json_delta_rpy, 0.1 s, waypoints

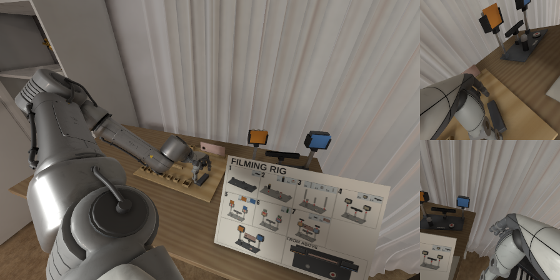R 649 -146 320, -10 28 -96, 98 21 -4, 104, tips 9 -10 133, 25 112 135, 7 113 135, -11 113 131. L 462 476 50, 2 -12 -99, -98 -21 1, 56, tips 11 -2 134, 16 -100 136, 7 -47 80, -11 -44 71. Base. Head 46 33. Camera 121 71 587, 58 61 -55, 72 -69 0

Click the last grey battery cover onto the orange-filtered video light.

{"right": {"position": {"x": 0.4, "y": -0.5, "z": -0.4}}, "left": {"position": {"x": 0.7, "y": 0.3, "z": 0.4}, "grip": 0.53, "thumb": {"thumb_x": 0.2, "thumb_y": -0.5, "thumb_z": 0.0}, "index": {"index_x": 0.2, "index_y": 0.8, "index_z": -0.2}, "middle": {"middle_x": 0.0, "middle_y": 0.0, "middle_z": -0.8}, "ring": {"ring_x": 0.0, "ring_y": 0.0, "ring_z": -0.8}}, "base": {"forward": 0.1, "left": 0.0, "turn_left": 0.0}, "head": {"pan": -0.3, "tilt": 0.0}}
